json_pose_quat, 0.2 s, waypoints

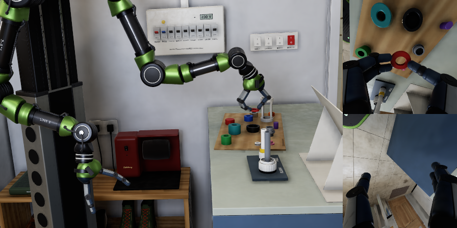R 296 -145 834, 47 28 -83, 42 76 50, 126, tips 0 -75 146, 12 74 147, -12 74 147. L 537 503 1008, 0 0 -100, 68 74 0, 29, tips 0 24 129, 12 -23 131, -12 -22 131. Base. Camera 1333 -1200 1500, -56 79 -26, 82 57 -5
{"right": {"position": [0.296, -0.145, 0.834], "rotation": [0.195, 0.275, 0.917, 0.213], "gripper": 0.126, "thumb": [0.000, -0.075, 0.146], "index": [0.012, 0.074, 0.147], "middle": [-0.012, 0.074, 0.147]}, "left": {"position": [0.537, 0.503, 1.008], "rotation": [0.000, 0.362, 0.932, -0.002], "gripper": 0.029, "thumb": [0.000, 0.024, 0.129], "index": [0.012, -0.023, 0.131], "middle": [-0.012, -0.022, 0.131]}, "base": [0.000, 0.000, 0.000]}

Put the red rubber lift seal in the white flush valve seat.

{"left": {"position": [0.574, 0.440, 1.028], "rotation": [0.000, 0.419, 0.908, -0.002], "gripper": 0.014, "thumb": [0.000, 0.018, 0.127], "index": [0.012, -0.020, 0.129], "middle": [-0.012, -0.017, 0.129]}}
